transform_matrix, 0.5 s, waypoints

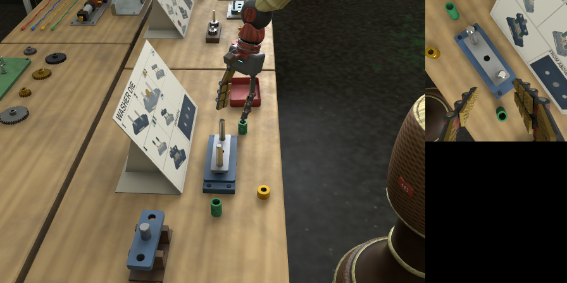R 601 -318 156, 26 7 -96, 55 -83 9, 68. Camera 955 633 874, -22 -74 -64, -95 31 -3
matrix: 0.791 0.554 0.260 0.601 0.556 -0.828 0.074 -0.318 0.256 0.085 -0.963 0.156; gripper: 0.068

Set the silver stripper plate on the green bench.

matrix: 0.577 0.812 0.090 0.649 0.812 -0.582 0.048 -0.271 0.092 0.046 -0.995 0.153
